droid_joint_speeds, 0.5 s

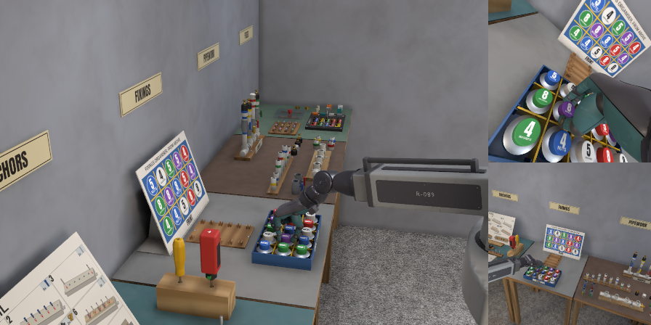R joints 18 78 24 16 -41 -26, 636 -138 853, 3 -1 -100, 100 -1 3, 25, tips 16 26 122, 24 66 123, 6 67 123, -8 29 64, -17 31 57. Torso joints 657. Base. Camera 228 1189 1639, 35 -86 -36, -93 -38 -1

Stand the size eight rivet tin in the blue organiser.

[0.00, 0.03, -0.004, -0.01, -0.03, 0.01, 0.65, -0.002, -0.016, 0.002, 0.001, 0.011, 0.003, 0.000, 0.011, 0.002, 0.001, -0.001, 0.004, -0.002, 0.000, -0.002, 0.000, 0.000, 0.000, 0.000]
